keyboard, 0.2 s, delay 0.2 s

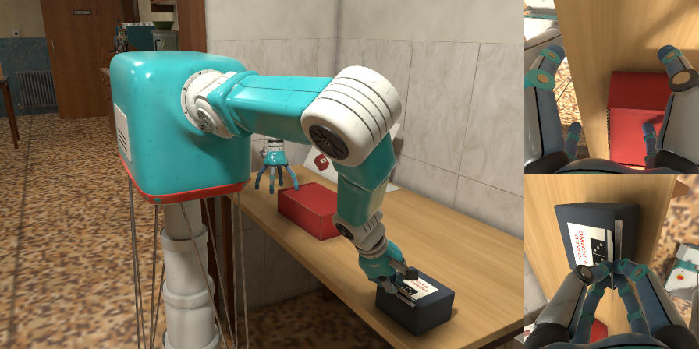R 270 504 738, 47 83 28, -86 38 33, 3, tips 0 -7 125, 9 0 125, 0 9 124, -11 0 124. L 47 519 1329, 2 98 -18, 26 17 95, 123, tips 0 68 123, 69 0 123, 0 -68 123, -69 0 123. Base. Camera 607, 0 34 94, 100 1 0

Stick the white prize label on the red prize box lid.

R> d1 r8 w1 x3 thumb 0 6 -4 index -7 0 -5 middle 0 -6 -5 ring 7 0 -5
